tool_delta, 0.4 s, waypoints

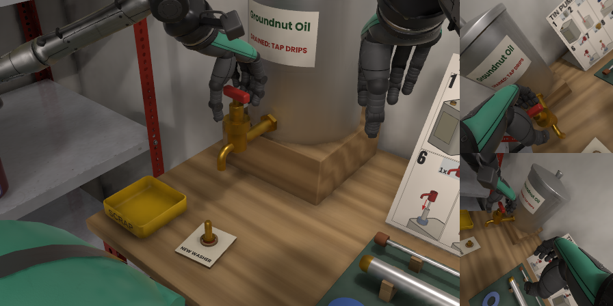R 157 257 485, 0 100 -1, 20 1 98, 58, tips 15 10 124, 21 84 126, 4 84 125, -12 84 122, -27 86 109. L 5 348 681, 0 100 0, -73 0 -68, 60, tips 15 -7 124, 21 -83 125, 4 -83 125, -12 -84 122, -28 -86 110. Camera 554, -1 54 84, 100 2 0

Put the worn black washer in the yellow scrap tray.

R500500500500500500501t500500500i500500500m500500500r500500500l500500501 L500500502500501509498t500497499i500499500m500500500r500499500l500501500
